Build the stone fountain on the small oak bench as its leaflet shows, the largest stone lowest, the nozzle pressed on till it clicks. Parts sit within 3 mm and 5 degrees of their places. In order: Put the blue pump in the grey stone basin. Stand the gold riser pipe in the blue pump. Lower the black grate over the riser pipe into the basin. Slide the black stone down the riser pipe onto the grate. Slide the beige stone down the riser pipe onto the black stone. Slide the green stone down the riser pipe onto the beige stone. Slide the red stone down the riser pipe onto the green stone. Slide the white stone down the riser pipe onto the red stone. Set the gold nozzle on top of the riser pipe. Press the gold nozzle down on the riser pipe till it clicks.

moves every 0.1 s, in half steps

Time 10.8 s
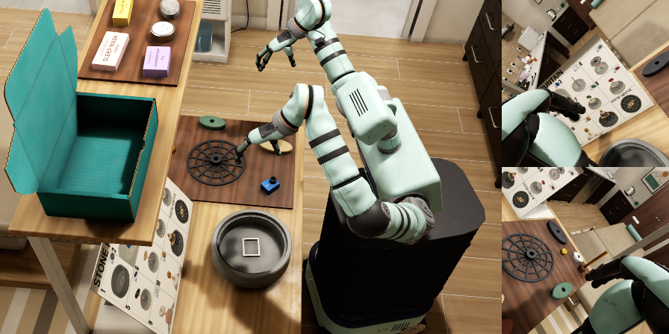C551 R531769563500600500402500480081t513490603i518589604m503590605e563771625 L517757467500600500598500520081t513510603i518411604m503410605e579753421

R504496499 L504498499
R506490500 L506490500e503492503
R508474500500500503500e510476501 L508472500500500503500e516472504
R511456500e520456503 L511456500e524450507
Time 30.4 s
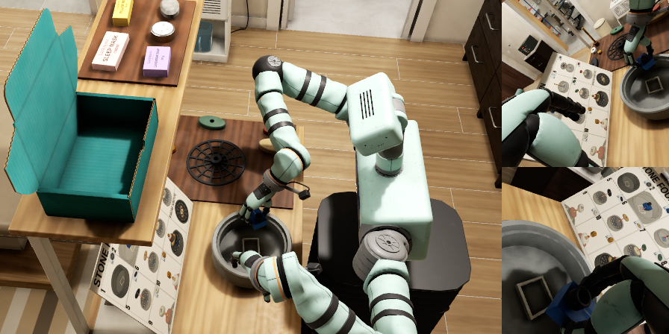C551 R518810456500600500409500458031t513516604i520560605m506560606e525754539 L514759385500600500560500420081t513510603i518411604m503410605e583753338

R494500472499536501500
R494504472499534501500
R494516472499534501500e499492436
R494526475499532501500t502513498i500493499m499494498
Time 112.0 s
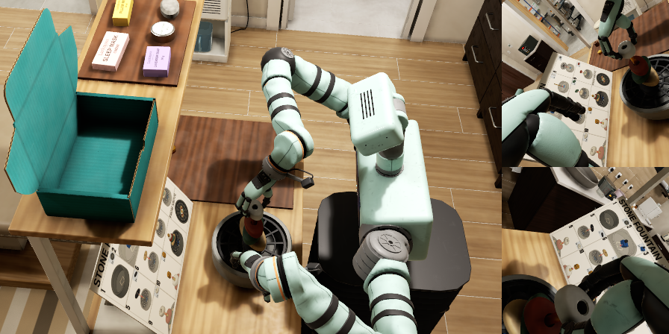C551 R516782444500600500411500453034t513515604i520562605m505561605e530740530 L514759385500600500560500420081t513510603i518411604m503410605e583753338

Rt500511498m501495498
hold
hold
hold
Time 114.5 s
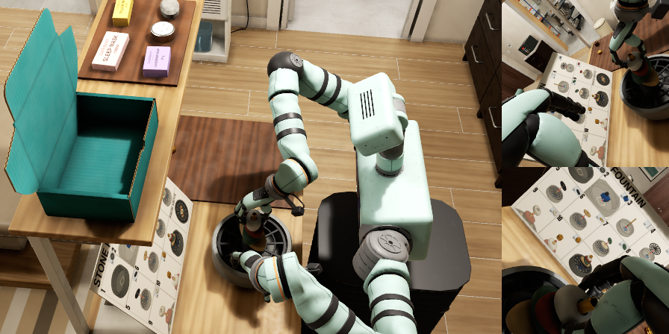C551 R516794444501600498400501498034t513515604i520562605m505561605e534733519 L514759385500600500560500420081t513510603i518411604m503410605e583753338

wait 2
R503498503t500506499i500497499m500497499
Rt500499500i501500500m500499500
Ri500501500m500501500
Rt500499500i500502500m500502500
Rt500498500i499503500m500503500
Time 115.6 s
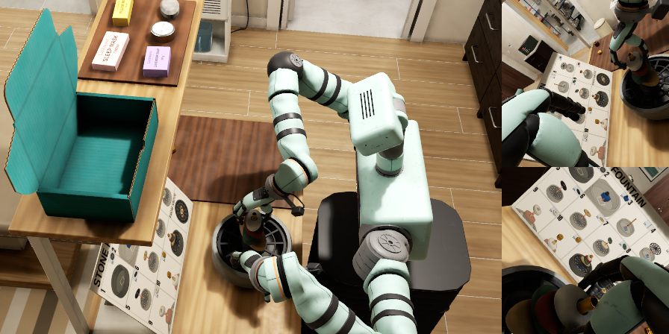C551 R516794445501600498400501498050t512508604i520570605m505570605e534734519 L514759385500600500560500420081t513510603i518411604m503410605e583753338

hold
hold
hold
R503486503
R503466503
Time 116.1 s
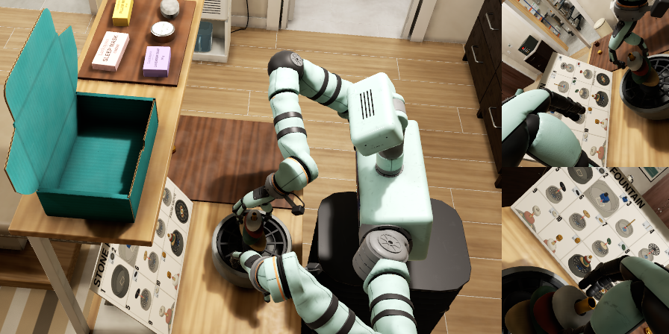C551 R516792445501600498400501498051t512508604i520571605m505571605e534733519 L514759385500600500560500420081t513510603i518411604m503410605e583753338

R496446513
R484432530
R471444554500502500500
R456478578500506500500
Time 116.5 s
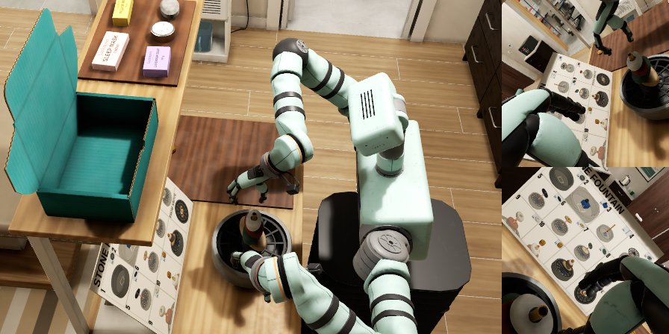C551 R511781453501600498400501499051t513508604i520571605m505571605e537729527 L514759384500600500560500420081t513510603i518411604m503410605e583753338

R447508589500510500500t500506500i500495500m500495500e488530573
R446526590501514501500e488536568
R447534589501518501500i500495500m500495500e493534561
R449534587501518501500i500499500m500499500
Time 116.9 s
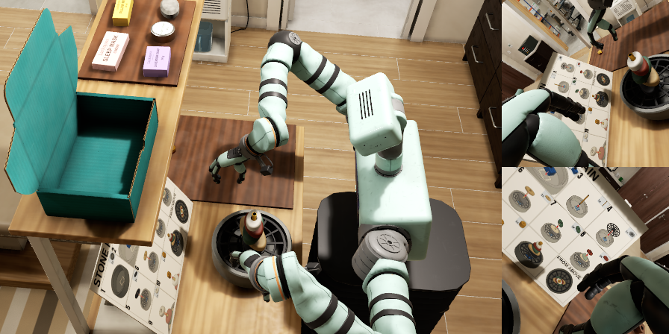C551 R498787472500600498401501510041t513513604i520566605m505566605e535736543 L514759385500600500560500420081t513510603i518411604m503410605e583753338

R452534587503518500500t500506500i500497500m500497500
R452534587503518500500t500500501i500499500m500499500
R449534587500518500500t500504500i500497500m500497500
R447536589500518500500t500498500i500499500m500499500
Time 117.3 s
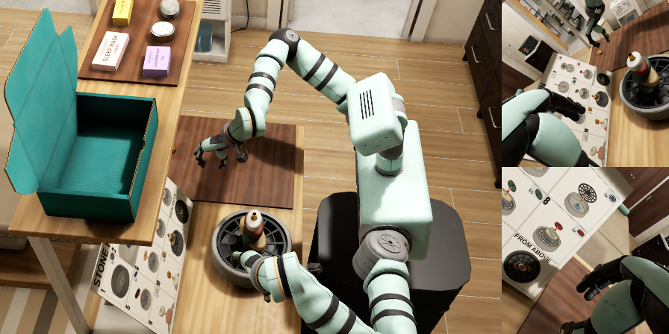C551 R486795491501600498403501524036t513516605i520564605m505564605e535743555 L514759385500600500560500420081t513510603i518411604m503410605e583753338

R447536589501518501500i500500499m501500500
R449534587501518501500t500498500i500501500m500501500
R450534586501518501500
R450534586501518501500
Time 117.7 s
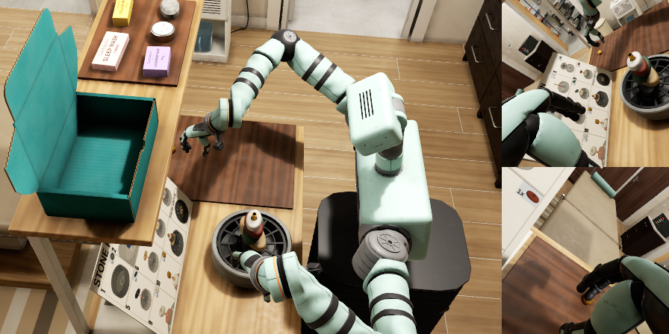C551 R474804510501600499407501537038t513514605i520565605m505565605e537750564 L514759385500600500560500420081t513510603i518411604m503410605e583753338

R450536589501518501500
R449536587501518501500
R450536586501518501500
R452538585501518501500
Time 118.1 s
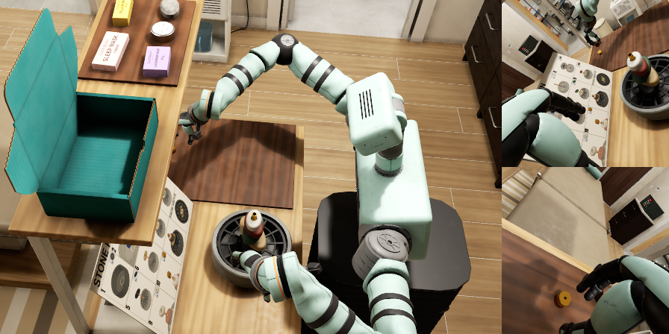C551 R462812529501600500413501549038t513514605i520565605m505565605e537758569 L514759385500600500560500420081t513510603i518411604m503410605e583753338

R459534572501516501500
R472526551500512503500
R484514530500506503500
R494504511
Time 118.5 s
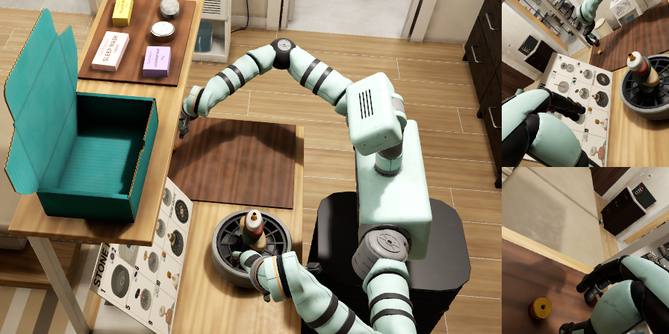C551 R456818539500600500417500555038t513514605i520565605m505565605e536763570 L514759385500600500560500420081t513510603i518411604m503410605e583753338

hold
hold
hold
R501496501
R500498500
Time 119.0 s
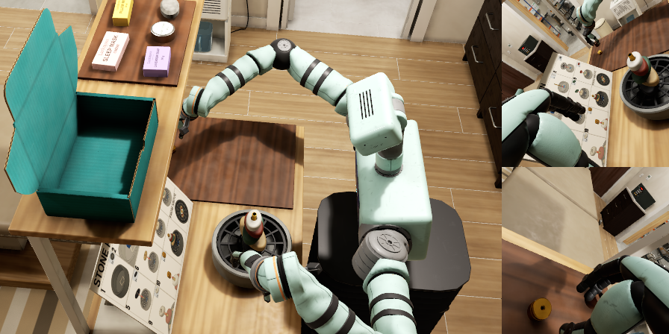C551 R456818539500600500417500555038t513514605i520565605m505565605e536763570 L514759385500600500560500420081t513510603i518411604m503410605e583753338

R497508494
R494522489
R492534483
R492538483
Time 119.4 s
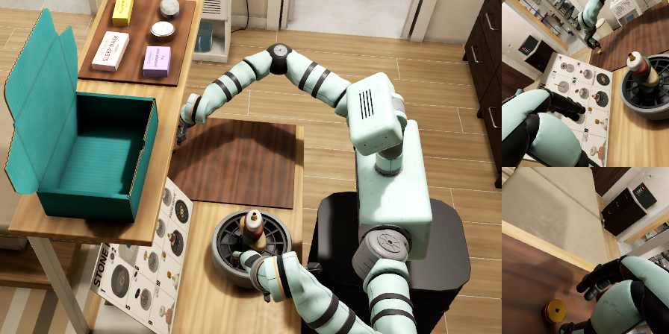C551 R454824535500600500417500555038t513514605i520565605m505565605e534766567 L514759385500600500560500420081t513510603i518411604m503410605e583753338

R494534489
R499528496
R501522499
R501518501
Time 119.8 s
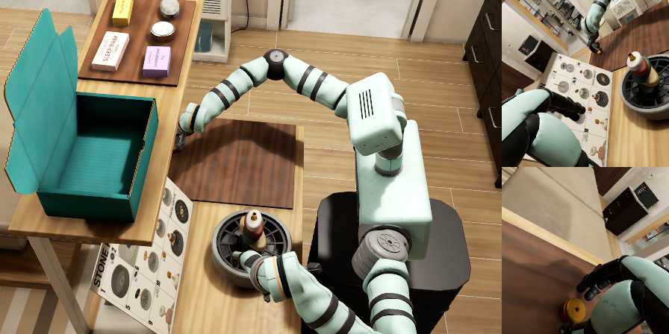C551 R453830534500600500417500555038t513514605i520565605m505565605e532770566 L514759385500600500560500420081t513510603i518411604m503410605e583753338

R503510503
hold
R503498500
Rt500503500i500497500m500497500
Rt500505500i500495500m500495500
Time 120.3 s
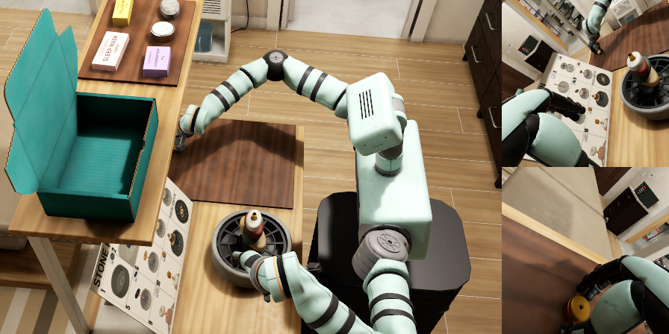C551 R453832534500600500417500555036t513515605i520564605m505564605e532771565 L514759385500600500560500420081t513510603i518411604m503410605e583753338

Rt500505500i500495500
Rt500505500i500495500m500495500
Rt500505500i500495500m500495500
Ri500495500m500495500
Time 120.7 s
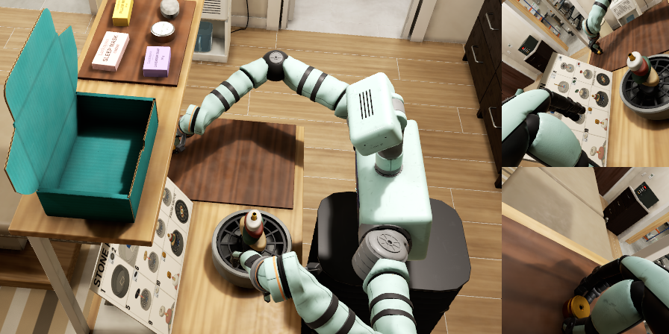C551 R453832534500600500417500555024t513520605i520557605m505557605e532771565 L514759385500600500560500420081t513510603i518411604m503410605e583753338

Rt500502500i500495500m500495500
Rt500499500i500495500m500495500
Rt500502500i500499500m500499500
Rt501507498i499498499m500499499
Rt501512497i499497499m500498499
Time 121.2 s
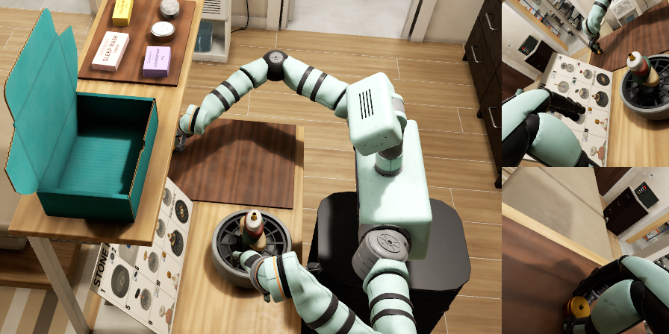C551 R453831534500600500417500555021t513521605i520555606m505555605e532770565 L514759385500600500560500420081t513510603i518411604m503410605e583753338

Rt501513496i499496498m500496498
R501494501t501511497i499495498
R501476501i499493498m500494498
R503454500t500510498
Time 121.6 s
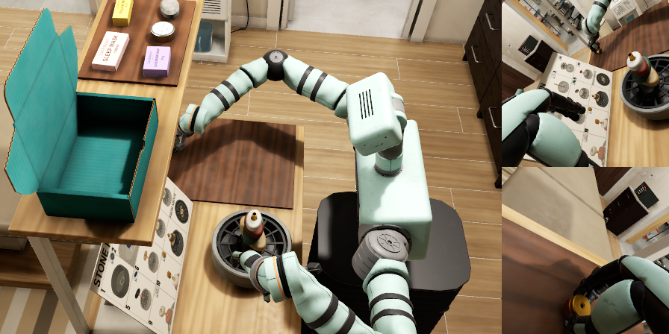C551 R453830534500600500417500555019t513523604i520555605m505555605e532770566 L514759385500600500560500420081t513510603i518411604m503410605e583753338

R507428496500498500500
R514408486500494500500
R528406466500486500500
R540418446500480500500
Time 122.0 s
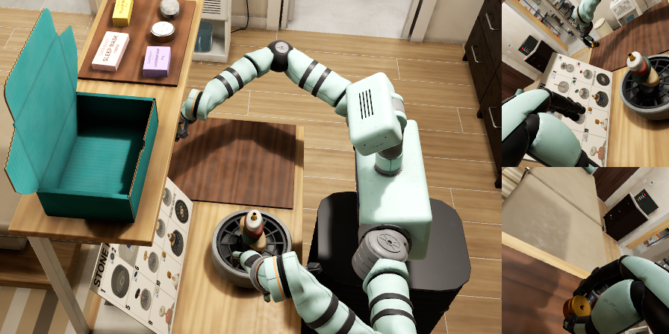C551 R456812530499600500414500551019t513522604i520554605m505554605e534761567 L514759385500600500560500420081t513510603i518411604m503410605e583753338

R551436430500474500500
R557450421501468499500e506464492
R560458415500466497500i500495499
R561460414499466499500
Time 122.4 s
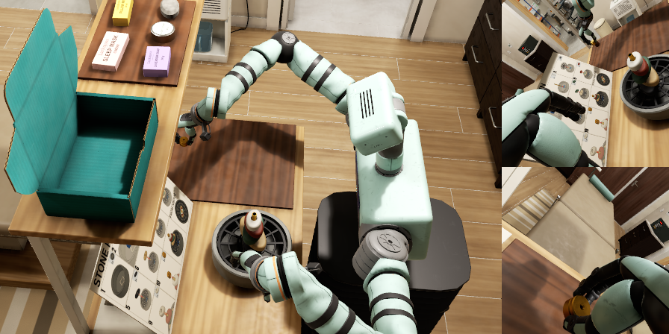C551 R467801514499600501405499530019t513522604i520554605m505554605e537753566 L514759385500600500560500420081t513510603i518411604m503410605e583753338

R561462414499466499500
R561462414499466499500
R560460415499466499500
R560460415499466499500
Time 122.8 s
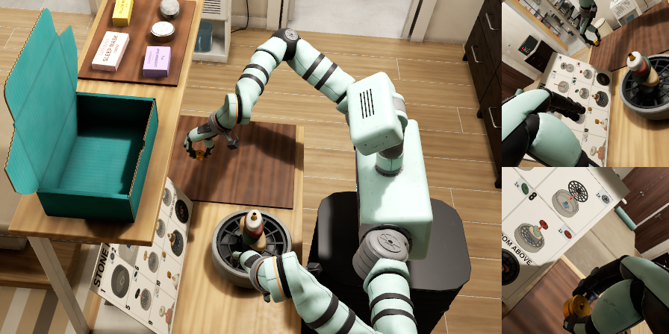C551 R480793495499600500400499505019t513523604i521554605m506554605e536748562 L514759385500600500560500420081t513510603i518411604m503410605e583753338

R563460415499466499500
R563460415499466499500
R561460414500466500500
R561462414500466500500
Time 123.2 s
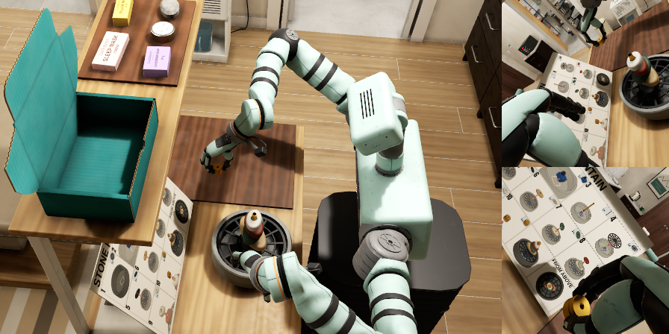C551 R494785476499600500402499480019t513523604i521554605m506554605e535743554 L514759385500600500560500420081t513510603i518411604m503410605e583753338

R563468413499466499500
R563472413499466499500
R563480415499466499500
R560490421499468499500
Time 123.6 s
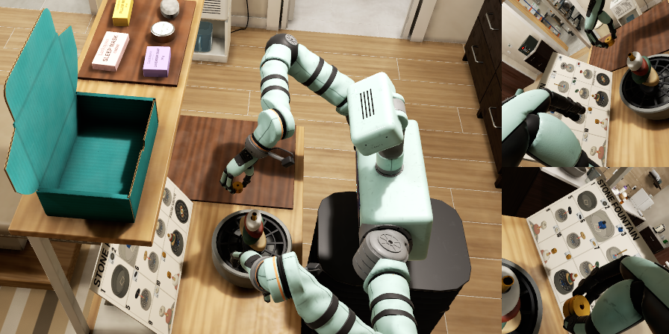C551 R507779457500600501410500456019t513523604i521554605m506554605e533739543 L514759385500600500560500420081t513510603i518411604m503410605e583753338

R548496435499474499500
R537500452499480499500
R524510470500488500500
R516518482499492501500
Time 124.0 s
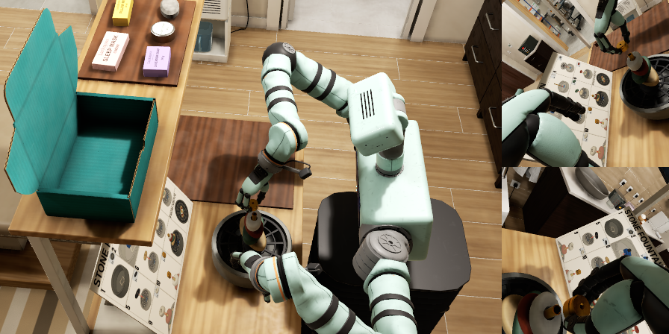C551 R515780446500600501418500443019t513523604i521554605m506554605e531739534 L514759384500600500560500420081t513510603i518411604m503410605e583753338

R509514492
hold
hold
hold
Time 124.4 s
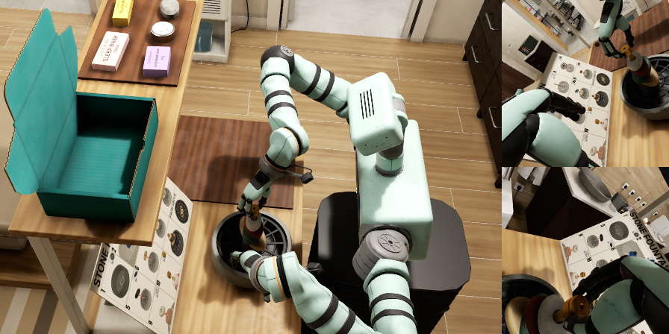C551 R516782444500600500419500441019t513523604i521554605m506554605e530740533 L514759385500600500560500420081t513510603i518411604m503410605e583753338

R504506501t502511497i498495498
R506516503499500501500
R504518504
R501514504
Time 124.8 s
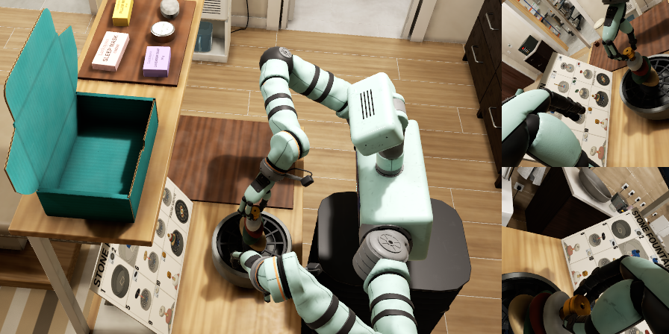C551 R516786445499600499419499441019t514523604i520555605m505554605e529742534 L514759385500600500560500420081t513510603i518411604m503410605e583753338

R501510504
hold
hold
Rt500508498i500496499m500496499
Rt500503500i500499500m500499500
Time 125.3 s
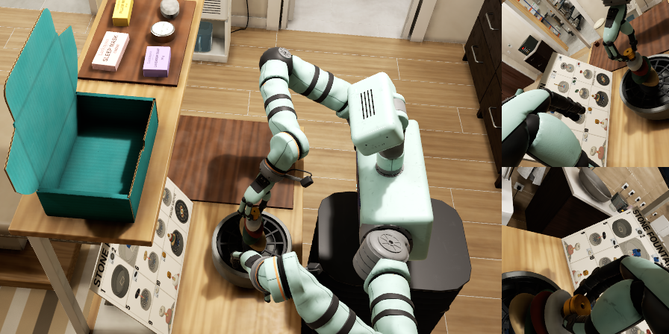C551 R516786445499600499419499441019t514523604i520555605m505554605e529742534 L514759385500600500560500420081t513510603i518411604m503410605e583753338

Rt500499500i500501500m500501500
Rt500499500i500502500
Rt500498500i500502500m500502500
Rt500498500i500503500m500503500
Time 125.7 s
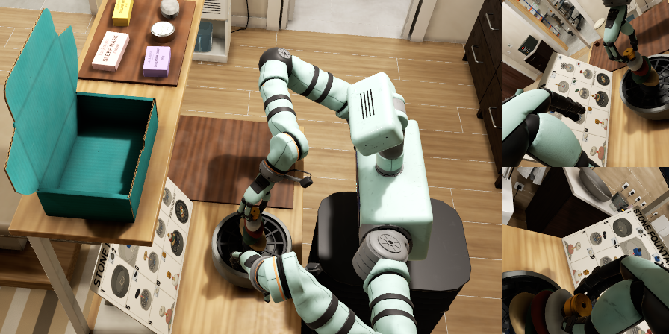C551 R516787445499600500419499441023t514521605i520557605m505556605e529743534 L514759385500600500560500420081t513510603i518411604m503410605e583753338

Rt500495500i500505500m500507500
hold
Rt499497500
Ri500502500
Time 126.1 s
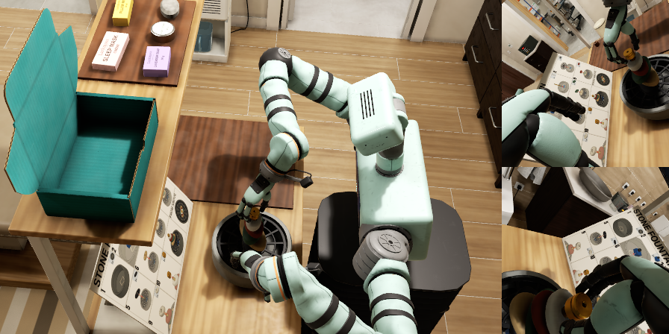C551 R516787445499600500419499441033t513516605i520562605m506562605e529743534 L514759385500600500560500420081t513510603i518411604m503410605e583753338

R501494501
R501484501
R503472503
R504468501
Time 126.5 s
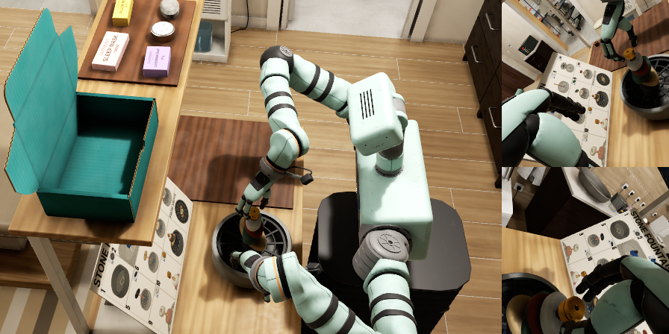C551 R516783445499600500419499441034t513516605i520562605m506563605e530741534 L514759385500600500560500420081t513510603i518411604m503410605e583753338

R504470501501500499500
R501480501
hold
hold
Rt500504500i500498500m500497500
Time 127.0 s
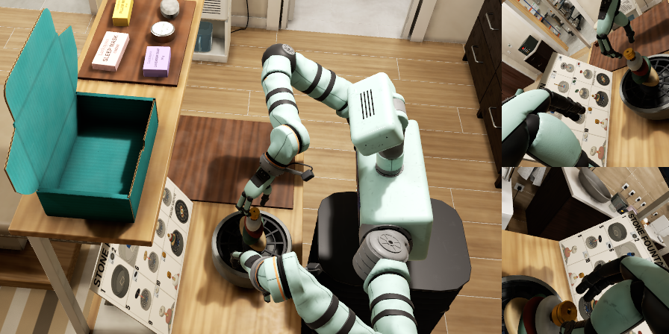C551 R516780445500600500419500441034t513516605i520563605m506563605e531739533 L514759385500600500560500420081t513510603i518411604m503410605e583753338

Rt500509500i500492500m500492500
Rt500513500i500489500m500488500
Rt500511500i500489500m500488500
Rt500503499i500499500m500499499
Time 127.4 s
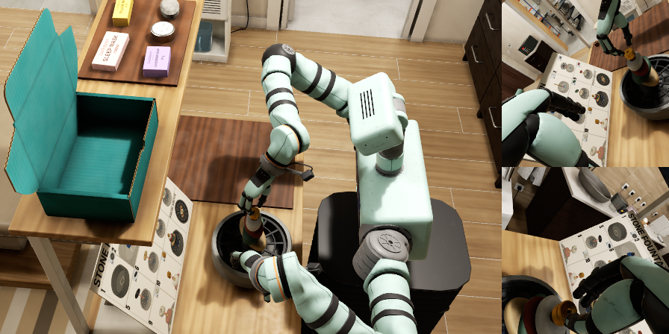C551 R516780445500600500419500441013t513527605i520553605m506552605e531739533 L514759385500600500560500420081t513510603i518411604m503410605e583753338

Rt500507498i499497499m500497499
Rt500502500i500497500m500498500
Rt500504500i500497500m500496500
Rt501506498i500496499m500496499
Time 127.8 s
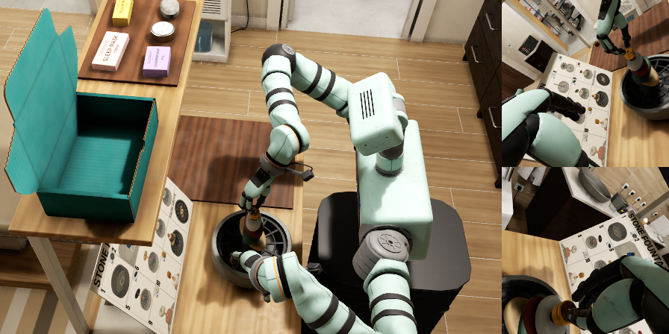C551 R516780445500600500419500441006t513531604i520550605m506549605e531739533 L514759385500600500560500420081t513510603i518411604m503410605e583753338

Rt500499500i500499500m500499500
R503498503t500501500i500499500m500499500
R503506503t500504499i499498500m500498499
R503514503t501511496i499495498m499495498
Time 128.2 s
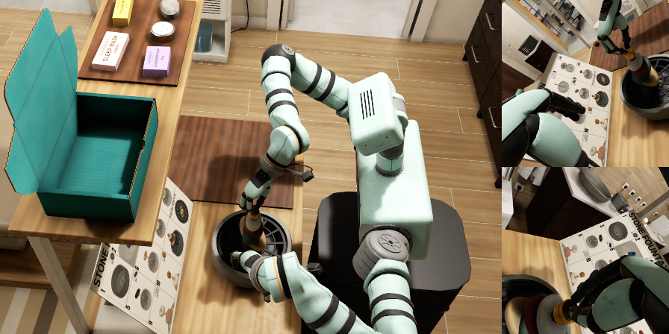C551 R516782445500600500419500441000t513535603i519548605m506547604e531739534 L514759385500600500560500420081t513510603i518411604m503410605e583753338

R501514501t499497501i500500501m500501501
R501512501t499494502
R503514503
R503518503t499492502i501504501m500503501
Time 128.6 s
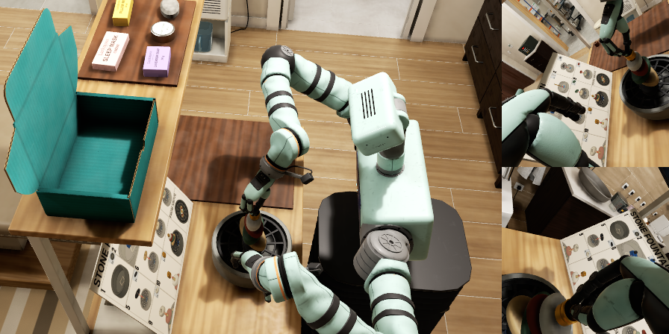C551 R516784445499600500419499441000t513536603i519545605m505546605e530741534 L515759385500600500560500420081t513510603i518411604m503410605e583753338

R501516501t499492502m500503501
Rt499491502i501505501
Rt499491503i502506502m500504502
Rt499490503
Rt499489503i502507502
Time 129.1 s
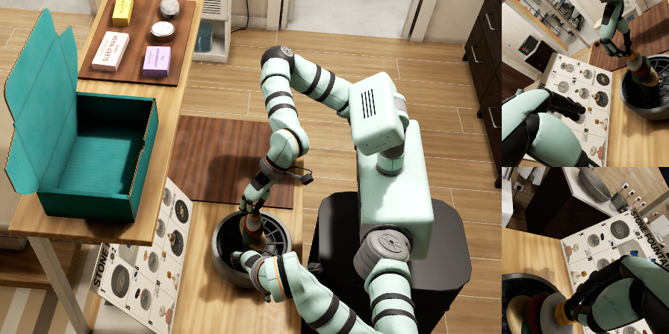C551 R516784445499600500419499441000t513535603i520545604m505547604e530741533 L514759385500600500560500420081t513510603i518411604m503410605e583753338

R503512503t499488503m501504502
Rt499487503i502508502
Rt499486503m501505502
Rt499485504i501508503
R501510501m500505503
R501496501t498484504i501509503
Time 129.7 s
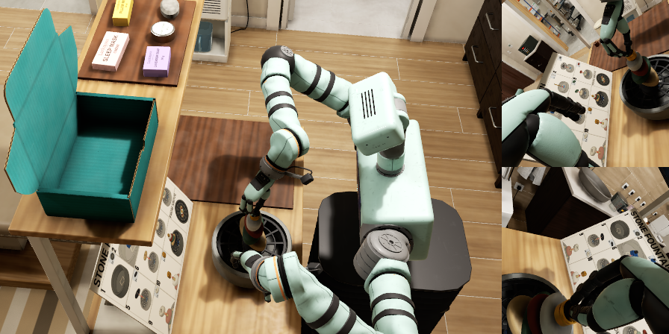C551 R516784445499600500419499441000t513534604i520546605m506548605e530741534 L514759385500600500560500420081t513510603i518411604m503410605e583753338

R501480504t499483503
R503464508i500500499m500501500
R506454520t501504498i499496498m500498498e508490514
R504466547t501504498i499500498m500503498
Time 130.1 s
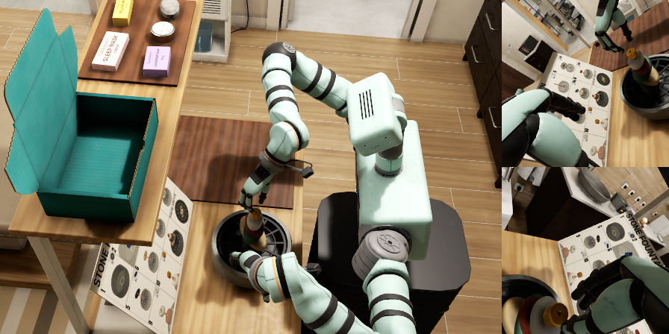C551 R516778446500600500419500441019t512519607i521552606m506551606e531738535 L514759384500600500560500420081t513510603i518411604m503410605e583753338

R501480575t501499498i499508500m500509499
R500486593t500490499i500515500m500515500
R501490600
R500492602
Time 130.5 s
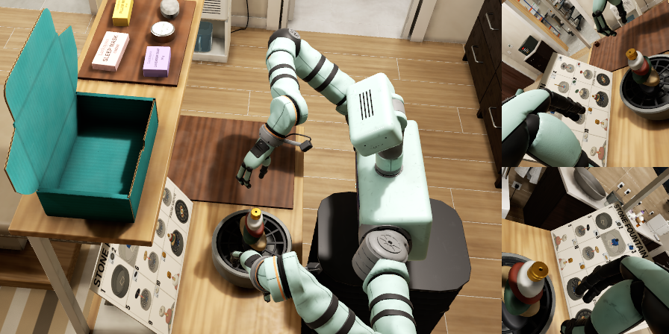C551 R516775465499600500419499441034t513516605i520563606m506563606e536740553 L514759385500600500560500420081t513510603i518411604m503410605e582753338

R500492602
R500490599
R500492593
R501494572
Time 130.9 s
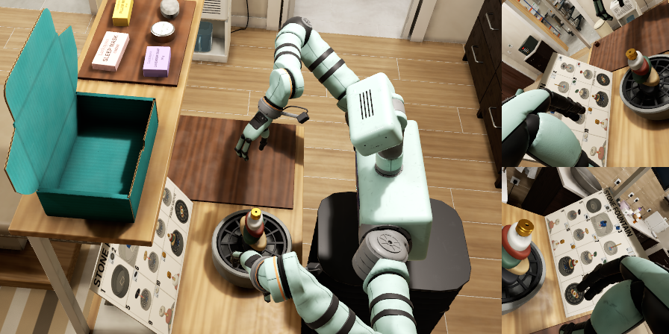C551 R515773486499600500419499441040t512513605i520566605m506565606e546745572 L514759385500600500560500420081t513510603i518411604m503410605e583753338

R501494550
R501496527
hold
hold
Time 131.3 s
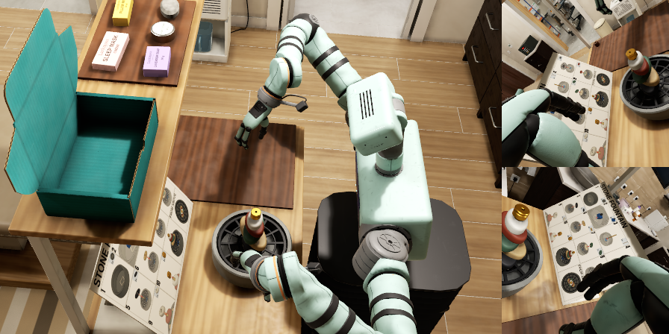C551 R514773493500600500419500441040t512513605i520566605m506565606e550746577 L514759385500600500560500420081t513510603i518411604m503410605e583753338

hold
R504498482
R504500459
R505504434
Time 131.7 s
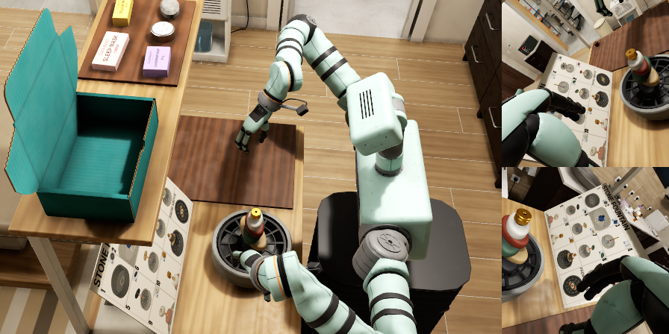C551 R515773488500600500419500441040t512513605i520566605m506565606e547745573 L514759385500600500560500420081t513510603i518411604m503410605e583753338

R505504414
R505506402
R507506400
R509506401
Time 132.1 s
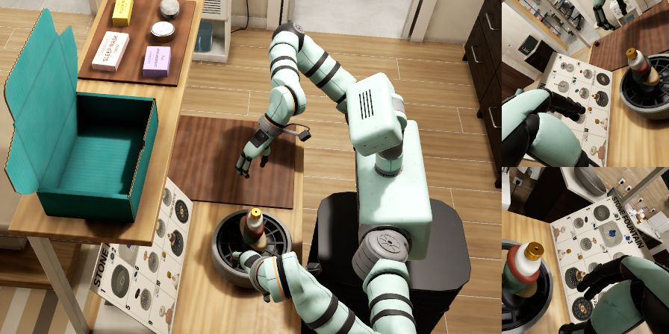C551 R516775468500600501419501441040t512513605i520566605m506566606e537740555 L514759384500600500560500420081t513510603i518411604m503410605e583753338

R509506404
R506512412e469504415
R506520426e475510426
R503534455
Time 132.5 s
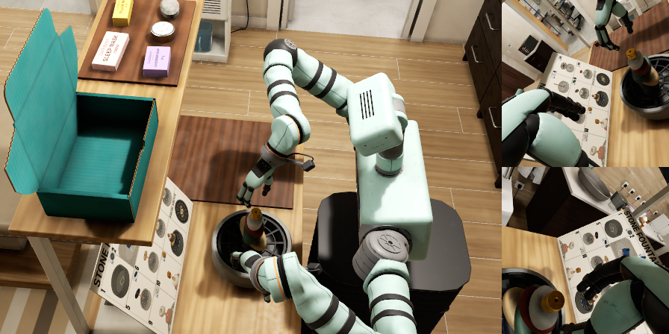C551 R517778448500600501419501441040t512513605i520566605m506566606e532739536 L514759384500600500560500420081t513510603i518411604m503410605e583753338

R503540480
R503536497
R503528503
R503514503
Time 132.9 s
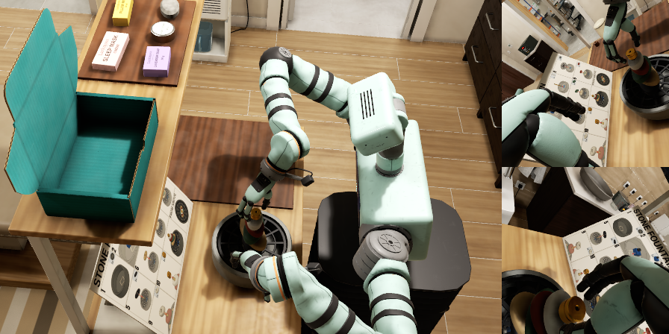C551 R517787445500600500419500441040t512513605i520566605m506566606e529742534 L514759385500600500560500420081t513510603i518411604m503410605e583753338

hold
hold
Rt500506500i500495500m500494500
hold
